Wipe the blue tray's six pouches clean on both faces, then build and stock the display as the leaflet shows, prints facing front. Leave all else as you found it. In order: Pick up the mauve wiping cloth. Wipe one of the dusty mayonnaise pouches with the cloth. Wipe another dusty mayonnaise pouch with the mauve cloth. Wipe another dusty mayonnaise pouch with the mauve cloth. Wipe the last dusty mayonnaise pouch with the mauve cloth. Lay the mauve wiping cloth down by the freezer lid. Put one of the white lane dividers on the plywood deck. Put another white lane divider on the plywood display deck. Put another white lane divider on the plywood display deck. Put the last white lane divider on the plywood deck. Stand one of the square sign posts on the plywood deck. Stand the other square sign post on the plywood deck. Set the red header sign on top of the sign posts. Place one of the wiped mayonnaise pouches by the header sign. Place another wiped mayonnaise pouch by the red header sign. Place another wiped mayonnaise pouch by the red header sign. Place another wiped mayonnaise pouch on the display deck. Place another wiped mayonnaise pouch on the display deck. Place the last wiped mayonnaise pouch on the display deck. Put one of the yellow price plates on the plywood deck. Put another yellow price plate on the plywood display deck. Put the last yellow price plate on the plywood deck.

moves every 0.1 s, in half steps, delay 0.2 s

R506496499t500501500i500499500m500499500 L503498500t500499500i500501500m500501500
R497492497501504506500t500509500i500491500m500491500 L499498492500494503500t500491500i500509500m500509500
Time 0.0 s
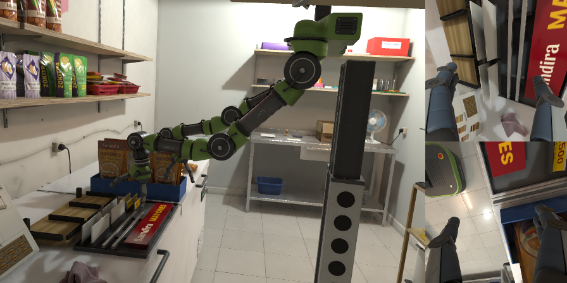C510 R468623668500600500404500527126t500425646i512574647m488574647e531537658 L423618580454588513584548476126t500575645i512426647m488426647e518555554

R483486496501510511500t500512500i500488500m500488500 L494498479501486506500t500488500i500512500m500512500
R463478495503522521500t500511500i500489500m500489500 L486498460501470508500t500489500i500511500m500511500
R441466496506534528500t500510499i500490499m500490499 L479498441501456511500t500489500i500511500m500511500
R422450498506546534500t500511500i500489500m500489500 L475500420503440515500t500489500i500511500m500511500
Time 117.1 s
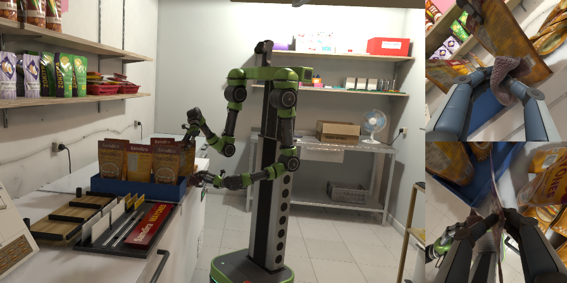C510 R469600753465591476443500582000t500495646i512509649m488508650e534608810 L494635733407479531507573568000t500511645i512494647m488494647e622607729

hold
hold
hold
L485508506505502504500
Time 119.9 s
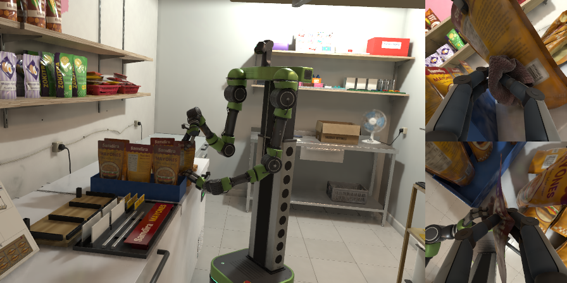C510 R468600753465591476443500582000t500499644i512510650m488511650e534608810 L471630743415468542510568573000t500511645i512494647m488494647e596608721

L526438529502482501500
L532508524502480501500
L531570515502484501500
L520616504
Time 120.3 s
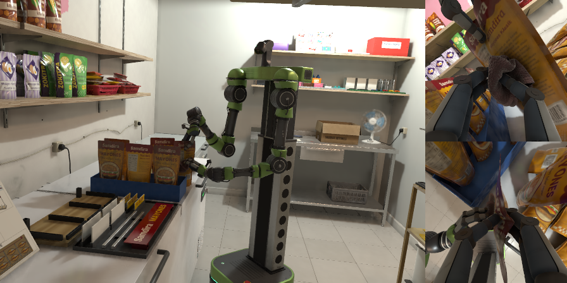C510 R469600753465591476443500582000t500499644i512510650m488511650e534608810 L474620746412468535504568573000t500511645i512493647m488494647e606609723

L506632492500502500500
L490604484500512500500
L479558478501518498500
L472488480501520498500
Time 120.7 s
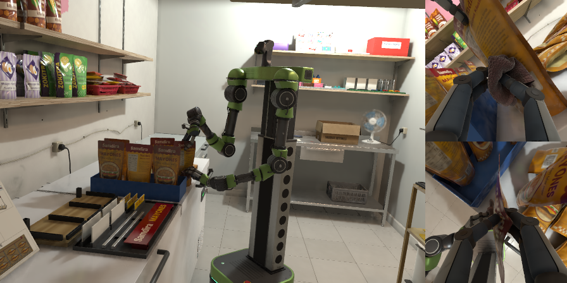C510 R469600753465591476443500582000t500498644i512510650m488511650e533608810 L475639746412467534503568573000t500511645i512493647m488494647e601609722

L475428487498516499500
L483382499498508499500
L495366512500498500500
L514392524500488500500
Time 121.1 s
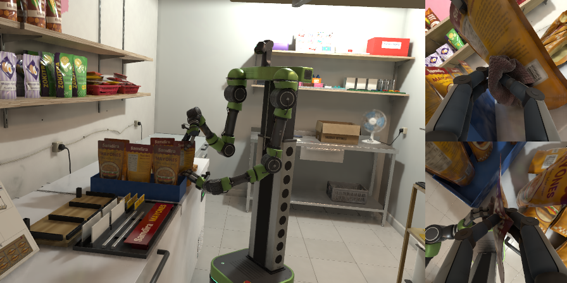C510 R468600753465591476443500582000t500498644i512511650m488511650e533608810 L471633743415468542510568573000t500511645i512494647m488494647e596608721

L526438529502482501500
L532508524502480501500
L530568514502484501500
L520614504500492500500
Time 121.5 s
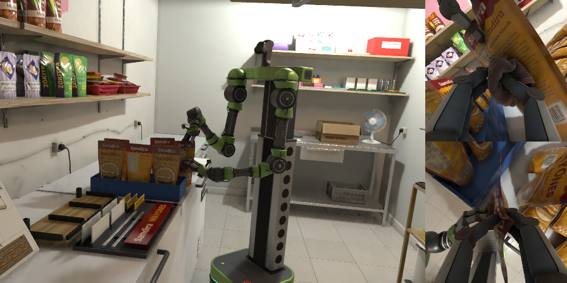C510 R469600753465591476443500582000t500498644i512510650m488511650e534608810 L473621746412468535504568573000t500511645i512493647m488494647e606609723

L506632492500502500500
L490606484500512500500
L478560479500518500500
L474488481500520500500
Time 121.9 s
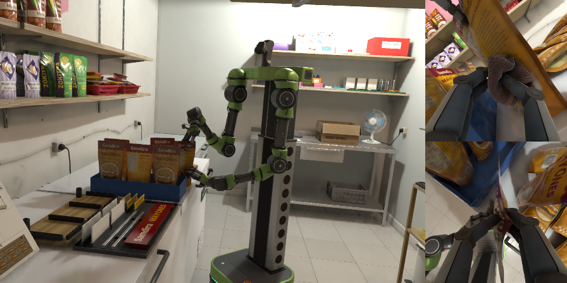C510 R469600753465591476443500582000t500498644i512510650m488511650e533608810 L474640745412467535504568574000t500511645i512493647m488494647e601609722

L475426487498516499500
L483380499500508500500
L495366512500498500500
L511392525500488500500
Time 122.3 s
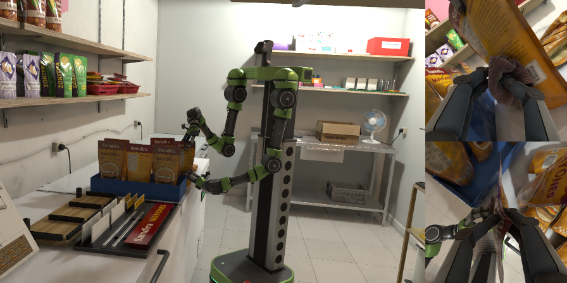C510 R468600753465591476443500582000t500498644i512511650m488511650e533608810 L471632743415468542510568573000t500511645i512494647m488494647e596608721

L526438529500482500500
L531508523502480501500
L530568514502484501500
L520614504
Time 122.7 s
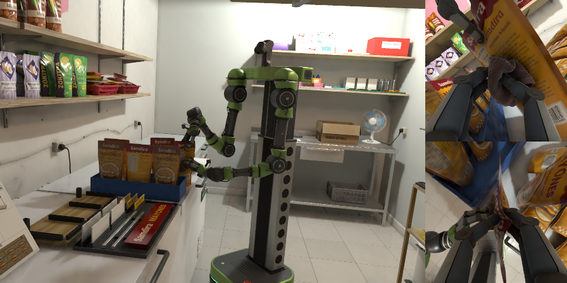C510 R469600753465591476443500582000t500498644i512511650m488511650e534608810 L473622747412468534503568573000t500511645i512493647m488494647e605609723

L508632494500502500500
L491606485500512500500
L478560479500518500500
L474488481501520498500
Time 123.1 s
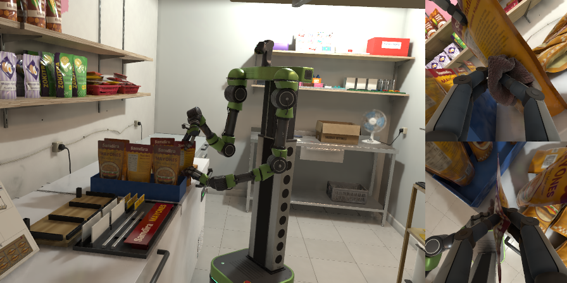C510 R469600753465591476443500582000t500498644i512511650m488511650e534608810 L474640746412467535504568573000t500511645i512493647m488494647e601609722

L475428487500516497500
L483382499498508499500
L494366513500498500500
L511392525500488500500
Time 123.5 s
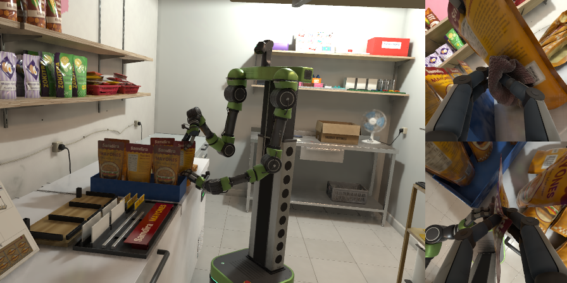C510 R468600753465591476443500582000t500500643i512511650m488511650e534608810 L470633744415468542511568573000t500511645i512494647m488494647e596608721

L524436528502482501500
L531506523502480501500
L530568514502484501500
L520614504
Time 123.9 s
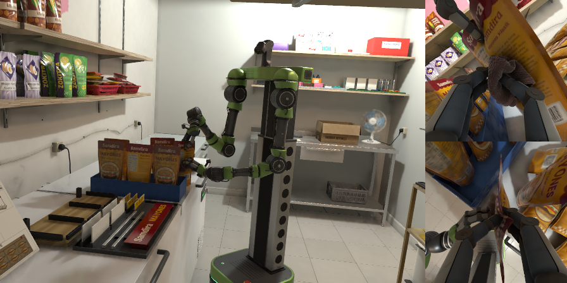C510 R469600753465591476443500582000t500501642i512512651m488511650e534608810 L473620747412468535504568573000t500511645i512493647m488494647e605609723

L508632494500500500500
L496604486500508500500
L491564482500512500500
L505522478
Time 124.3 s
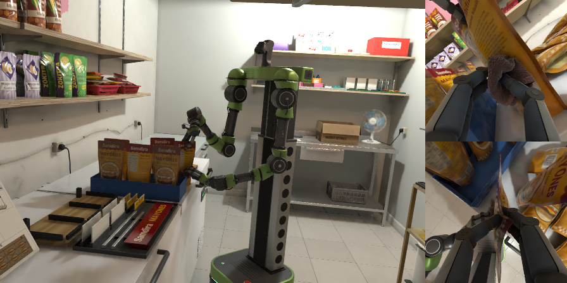C510 R469600753465591476443500582000t500503641i512512651m488512651e534608810 L474639747412467533503568574000t500511645i512493647m488494647e601609723

Rt500507497 L524498468
Rt500505499 L547484459498498496500
L565476453497494495500
L579472451492490491500
